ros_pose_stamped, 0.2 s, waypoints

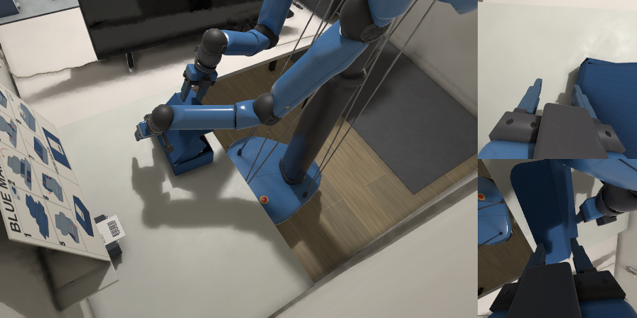R 449 24 1015, 33 7 -94, 92 20 34, 51. L 616 60 879, 29 -39 -87, -94 -30 -18, 60. Base. Camera 554 779 1877, -21 -48 -85, -97 22 11
right_pose: {position: {x: 0.4485, y: 0.0237, z: 1.0151}, orientation: {x: 0.617, y: 0.768, z: 0.135, w: 0.109}}
right_gripper: {position: 0.0514}
left_pose: {position: {x: 0.6161, y: 0.0599, z: 0.8791}, orientation: {x: 0.769, y: -0.588, z: 0.242, w: 0.067}}
left_gripper: {position: 0.0598}
base: {forward: 0.0000, left: 0.0000, turn_left: 0.000}

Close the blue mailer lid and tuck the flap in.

right_pose: {position: {x: 0.4490, y: 0.0232, z: 1.0147}, orientation: {x: 0.618, y: 0.767, z: 0.136, w: 0.107}}
left_pose: {position: {x: 0.6165, y: 0.0594, z: 0.8785}, orientation: {x: 0.769, y: -0.588, z: 0.243, w: 0.066}}
left_gripper: {position: 0.0600}
base: {forward: 0.0000, left: -0.0001, turn_left: 0.000}
